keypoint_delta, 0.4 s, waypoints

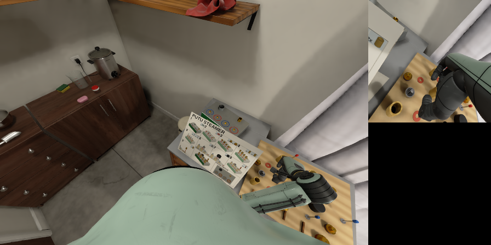R 471 665 179, 0 100 0, 62 0 79, 26, tips 22 25 129, 22 88 130, 8 52 90, -13 48 80. Base. Camera 1610, 0 80 60, 100 0 0

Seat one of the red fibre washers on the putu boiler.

R496499507504500503497500497t500499500i500500500m500499500r501500500 B499500485
